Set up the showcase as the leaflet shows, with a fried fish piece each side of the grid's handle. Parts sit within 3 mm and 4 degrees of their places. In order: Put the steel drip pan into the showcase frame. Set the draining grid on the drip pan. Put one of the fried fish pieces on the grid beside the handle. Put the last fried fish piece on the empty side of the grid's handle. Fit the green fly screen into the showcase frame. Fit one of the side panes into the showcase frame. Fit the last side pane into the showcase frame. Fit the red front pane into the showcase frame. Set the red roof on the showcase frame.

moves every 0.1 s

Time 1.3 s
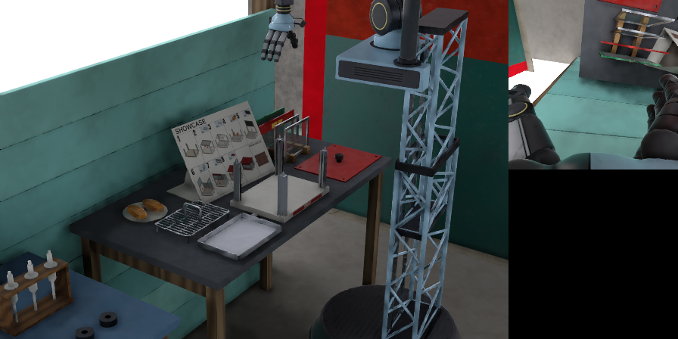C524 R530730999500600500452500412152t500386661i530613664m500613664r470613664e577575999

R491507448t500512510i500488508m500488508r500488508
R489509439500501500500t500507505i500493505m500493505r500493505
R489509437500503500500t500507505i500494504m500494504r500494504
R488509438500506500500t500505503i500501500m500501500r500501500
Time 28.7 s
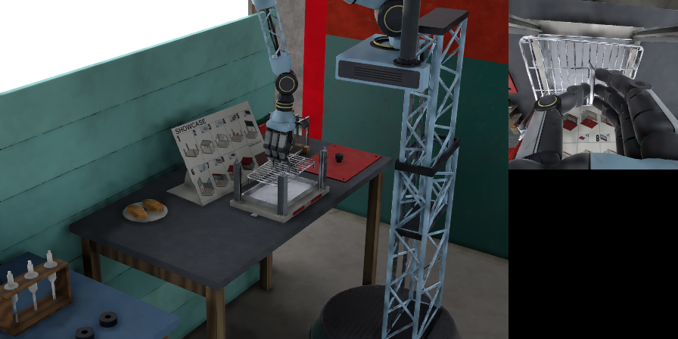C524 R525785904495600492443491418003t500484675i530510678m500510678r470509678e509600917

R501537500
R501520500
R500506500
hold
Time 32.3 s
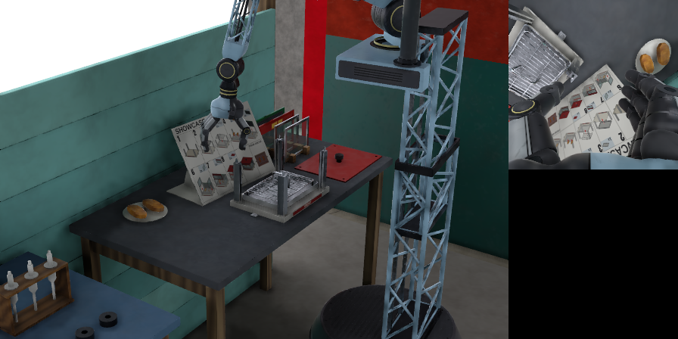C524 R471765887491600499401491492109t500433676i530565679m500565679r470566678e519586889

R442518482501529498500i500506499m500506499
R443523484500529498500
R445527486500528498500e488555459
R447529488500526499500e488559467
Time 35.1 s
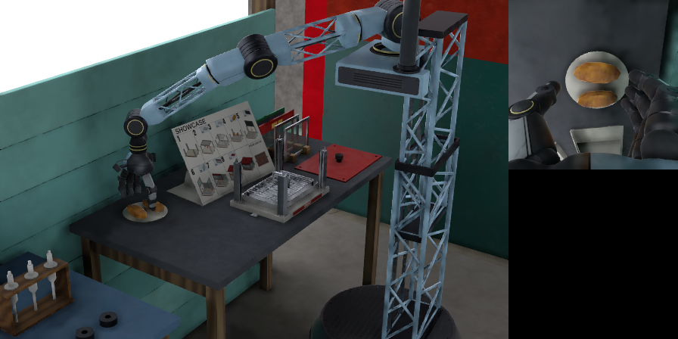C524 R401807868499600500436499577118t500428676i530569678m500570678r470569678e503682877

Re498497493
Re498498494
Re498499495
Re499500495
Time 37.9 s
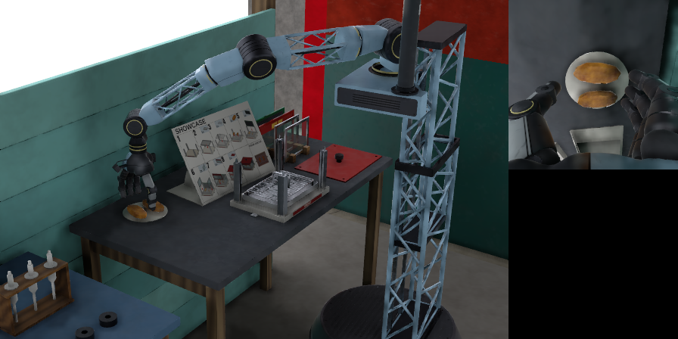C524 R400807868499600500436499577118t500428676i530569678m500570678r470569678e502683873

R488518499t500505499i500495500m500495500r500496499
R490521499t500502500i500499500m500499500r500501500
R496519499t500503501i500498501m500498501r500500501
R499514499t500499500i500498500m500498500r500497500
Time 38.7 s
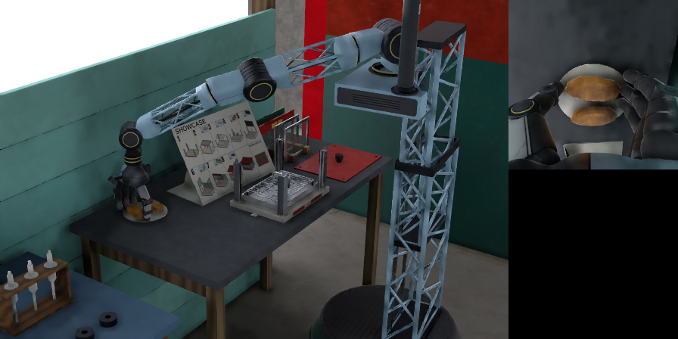C524 R397817867500600500435500576100t500436676i530559678m500559678r470558678e502704882

Rt500508500i500495500m500495500r500495500
Rt500495500i500495500m500501500r500495500
Rt500498500i500499500m500498500r500499500
Rt500503500i500498500m500496500r500498500
Rt500511500i500494500m500491500r500494500
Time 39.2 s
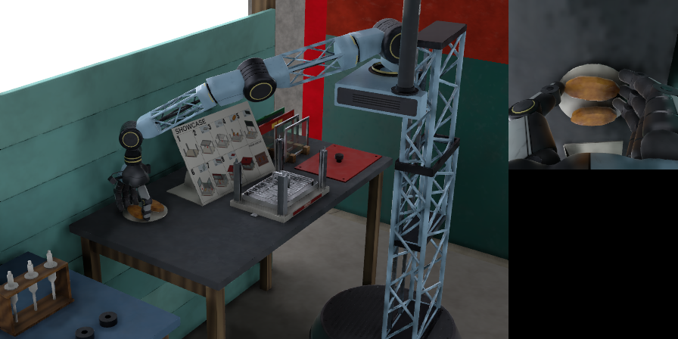C524 R397817867500600500435500576097t500437676i530552678m500557678r470551678e502704882

Rt500512500
R500498501t500511500i500494500m500490500r500494500
R501488501t500511500i500495500m500488500r500495500
R502477500
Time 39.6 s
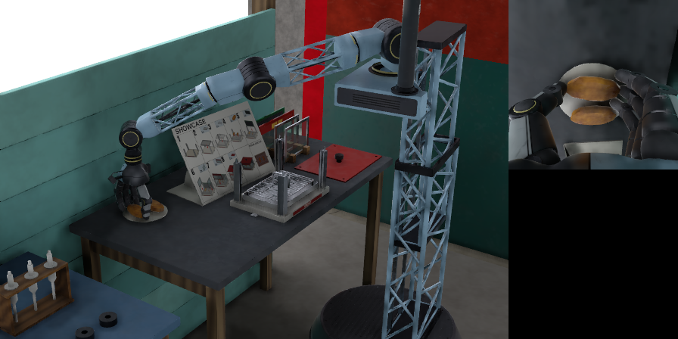C524 R397816867500600500435500576092t500441676i530545678m500557678r470545678e502700881

R506469499i500497500m500486500r500497500
R513468500501500500500r500498499e503446473
R515466500
R520466502
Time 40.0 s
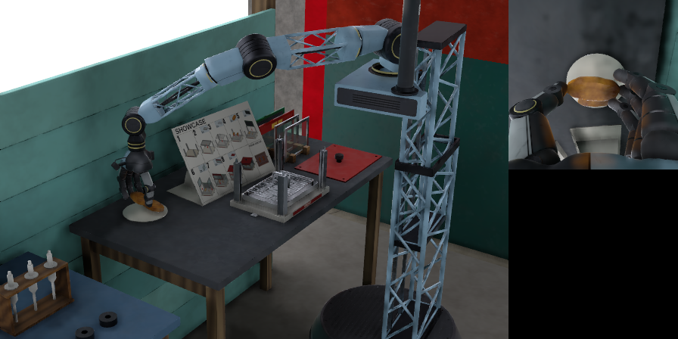C524 R401803867499600500435499576091t500442676i530543678m500556678r470541677e503678871

R525466504t500510499i500498499m500486499r500499500
R530465506
R535464508
R540465511500499499500e518442488
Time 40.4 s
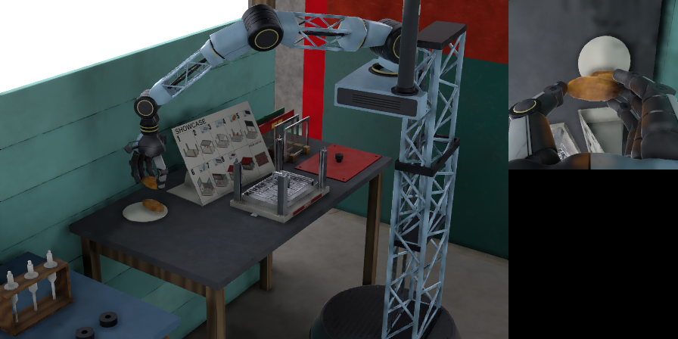C524 R413788870499600500435499576091t500443676i530541677m500557678r470541677e508652865

R545467514500498499500
R549470517501497499500
R552473519501497499500
R553477521501497498500
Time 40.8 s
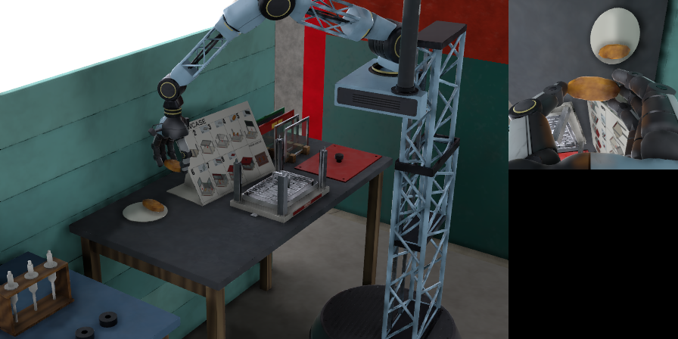C524 R431777876498600500433499574091t500443676i530541677m500557678r470540677e518626863

R553481522500497498500
R554484522500497499500
R555486523501497499500
R556488522501496498500e520467511
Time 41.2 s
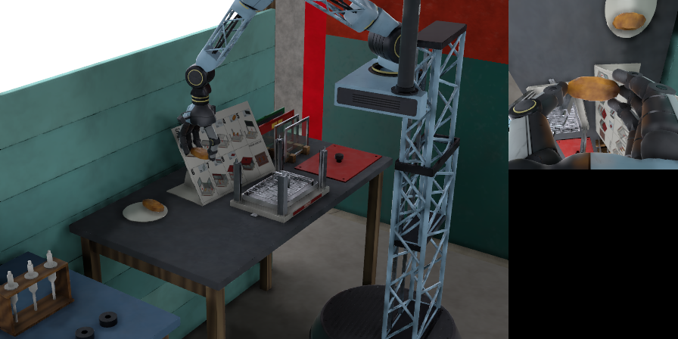C524 R457768886498600500429499570091t500443676i530541677m500557678r470540677e527607869

R556490520500496498500e519469514
R556493519500496499500e517471517
R558495518500496499500
R559497515500496499500
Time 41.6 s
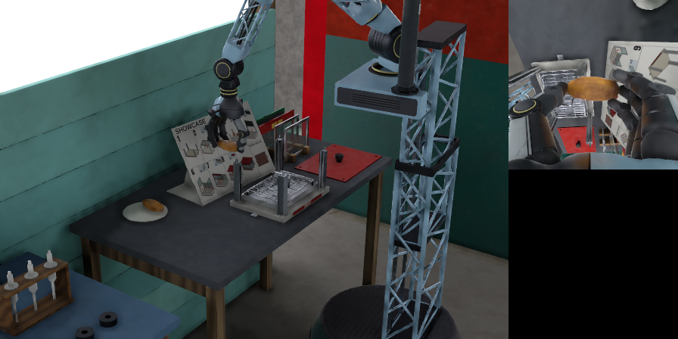C524 R481765895499600500425499566091t500443676i530541677m500557678r470540677e534594877

R559502509500497499500
R558507503500497499500
R551515497501497499500
R542524493500497499500
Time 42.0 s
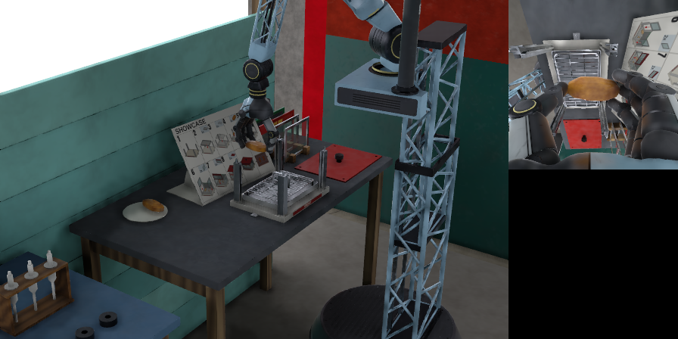C524 R505768897499600500422499562091t500443676i530541677m500557678r470540677e537588886

R531537490500497499500
R521547490500497499500
R513552492500497499500
R507553494499498500500
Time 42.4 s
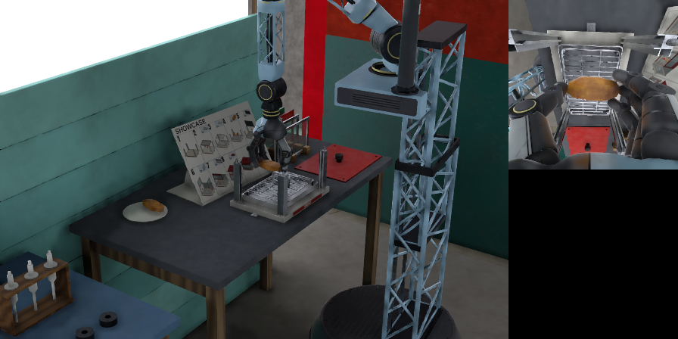C524 R516787893500600501419499558091t500443676i530541677m500557678r470540677e522602895

R503545497499499500500
R501534500
R500519500
hold
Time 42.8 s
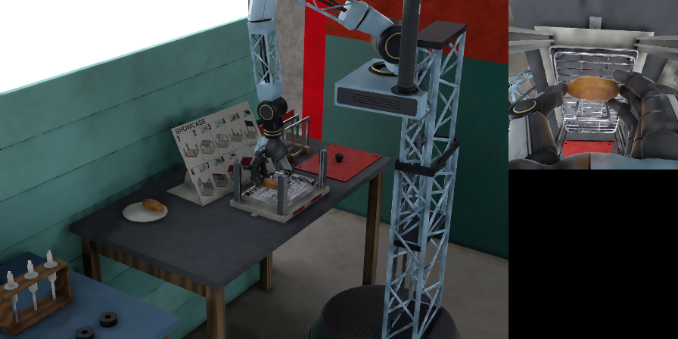C524 R517802892500600501418500558091t500443676i530541677m500557678r470540677e512618901

hold
hold
R501502499499499500500
R501505499
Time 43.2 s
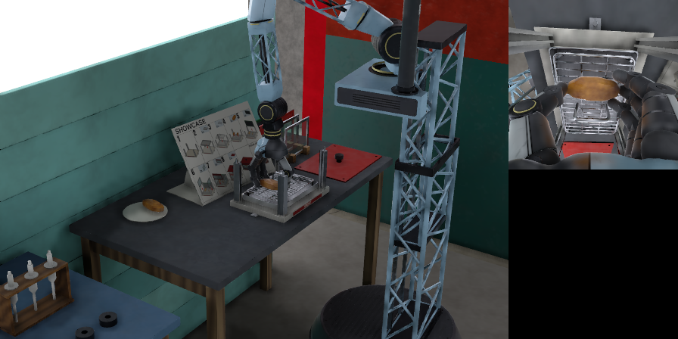C524 R517803892500600500418500557091t500443676i530541677m500557678r470540677e511618903

R501506500500499500500
R500505500
R500505499
R500504500t500507500m500489499
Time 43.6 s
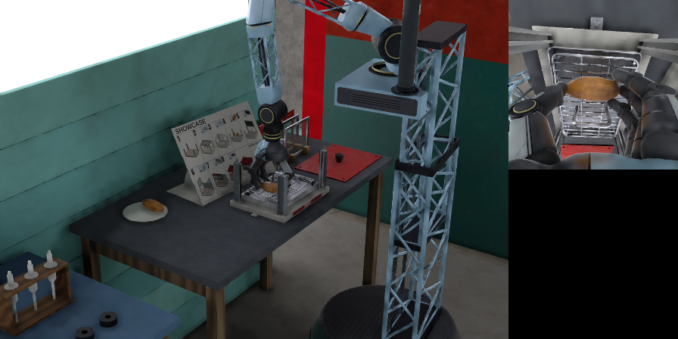C524 R517805892500600500417500556091t500443676i530541677m500557678r470540677e510621903

Rt500502500m500496500
Rt500499500m500501500
Ri500501500r500501500
Rt500499500i500502500r500502500
Rt500499500m500500501
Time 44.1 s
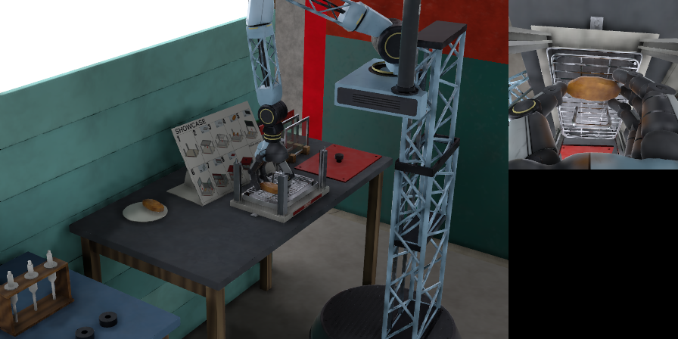C524 R517806892500600500417500556095t500441676i530542677m500559678r470541677e509622903

Rt500497500i500504500m500502500r500504500
Rt500493500i500509500m500506500r500509500
Rt500490500i500516501m500511500r500516501
Rt500489500i500520501m500512500r500521501
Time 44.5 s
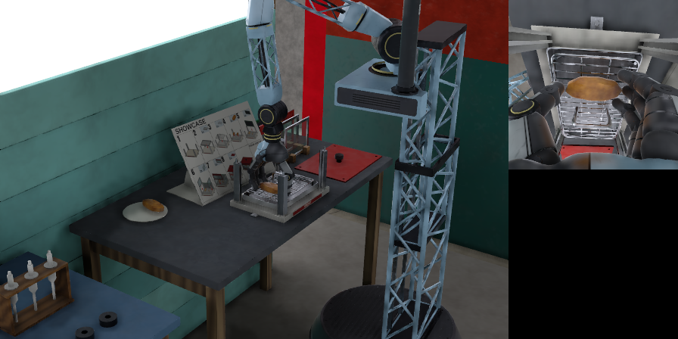C524 R517806892500600500417500556106t500435676i530550678m500565678r470549678e509622903

Rt500489500i500519500m500511499r500519500
Rt500493500i500513500m500506500r500513500
Rm500502500
R501495500t500501500m500499500r500503500
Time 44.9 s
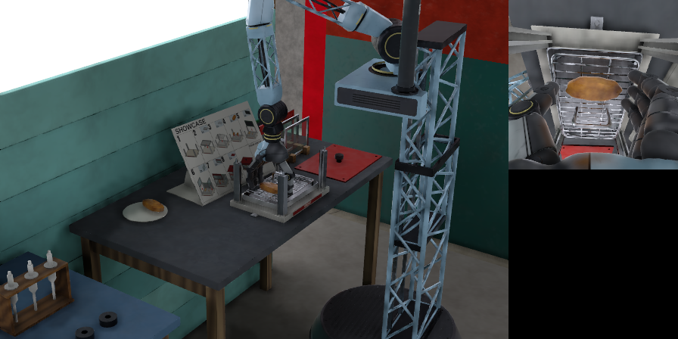C524 R517806892500600500417500556125t500426676i530569678m500575678r470569678e509622903

R501485500m500498500
R500472500t500502500m500497500
R499458501
R500449501m500497500
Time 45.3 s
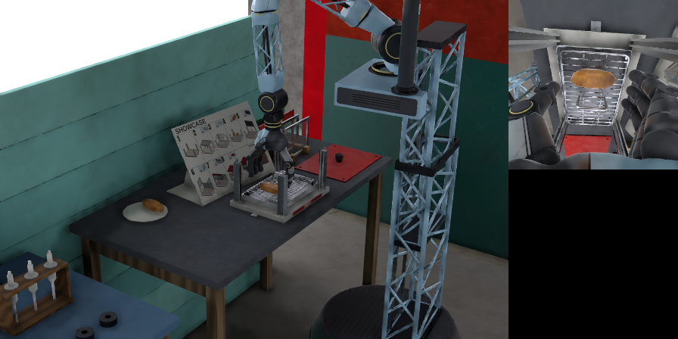C524 R517792892500600500417500556120t500428676i530569678m500572678r470569678e516610900

R497446500m500497500
R494446500
R486454498
R478465495
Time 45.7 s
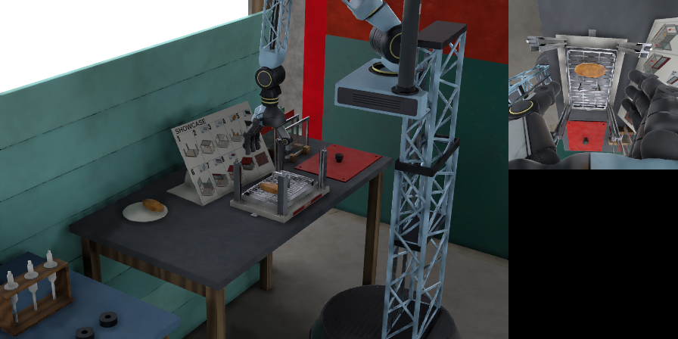C524 R513770891499600500417500556118t500428676i530569678m500570678r470569678e535589889

R466479491e518493467
R455489486501501500500e506505469
R447499482e495517468
R443506479500502500500e488525469
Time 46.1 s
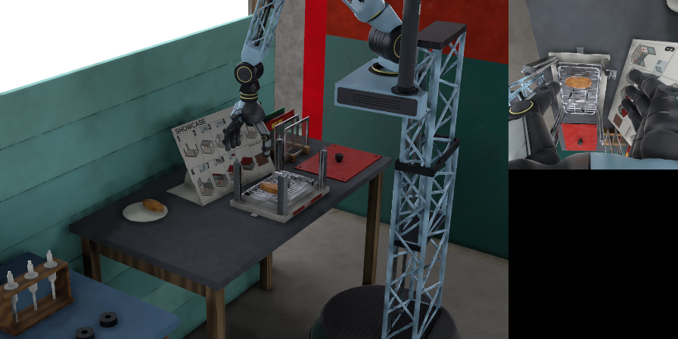C524 R493767885500600500418500558118t500428676i530569678m500570678r470569678e539590876

R441512479500503500500e482531473
R441515481
R441517484500502501500
R442519487500503501500
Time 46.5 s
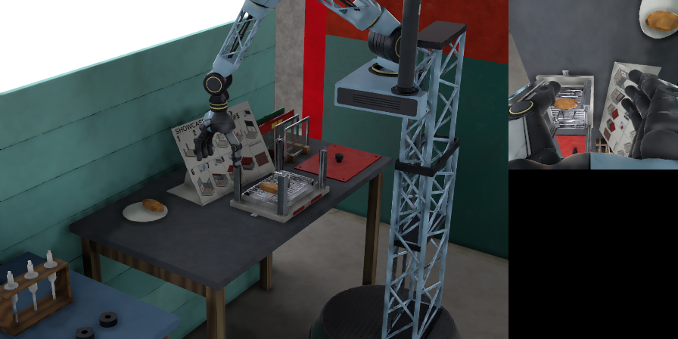C524 R468773876501600500420500561118t500428676i530569678m500570678r470569678e531605866

R441522492500503501500
R442525496499503502500
R443527502499503502500
R444529507499503501500e472550506
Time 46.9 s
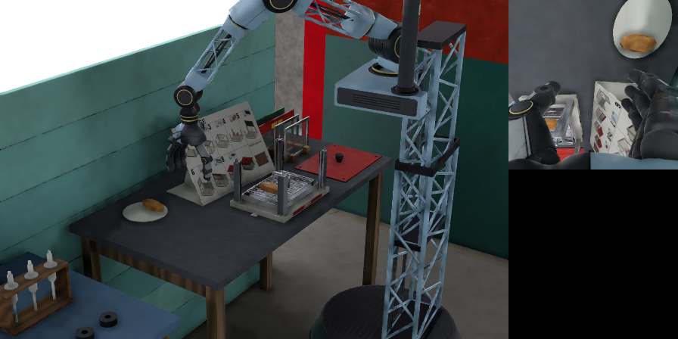C524 R443784875501600500423501564118t500428676i530569678m500570678r470569678e519624863

R445532511
R447534512500501502500
R450535512
R453535509
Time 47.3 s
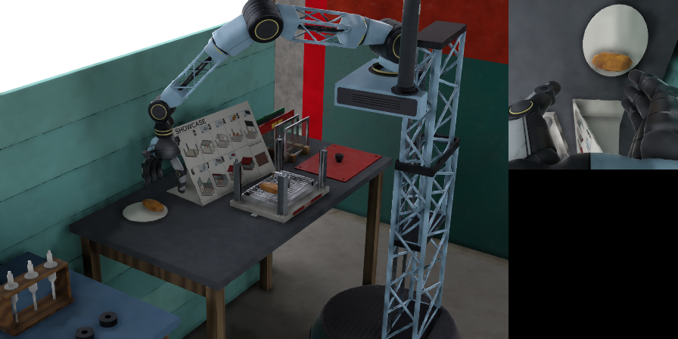C524 R421798878501600501424500565118t500428676i530569678m500570678r470569678e508649868

R460531507
R469524504
R482513501
R494505501
